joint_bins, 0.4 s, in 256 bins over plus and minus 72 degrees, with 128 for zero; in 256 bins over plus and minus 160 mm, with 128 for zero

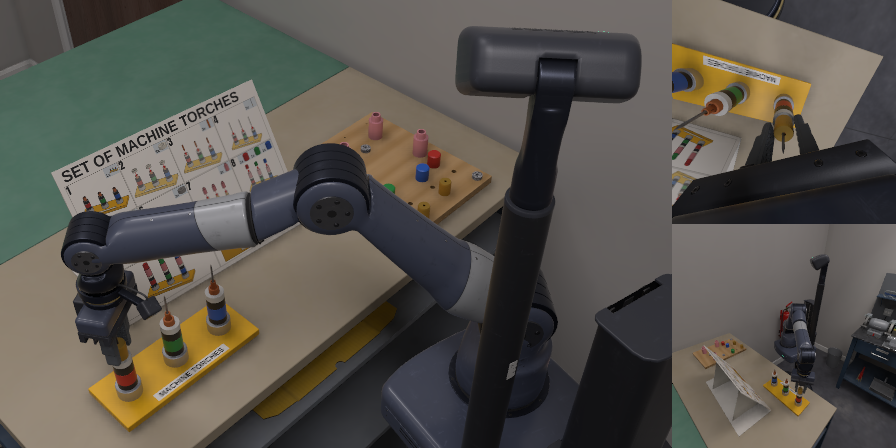R joints -59 53 46 0 80 -166, 367 521 127, 0 1 -100, -72 70 0, 30. Torso joints 520. Base. Camera -514 693 1147, 62 -40 -67, -54 -84 0

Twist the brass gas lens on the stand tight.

128 128 128 128 128 195 40 128 128 128 128
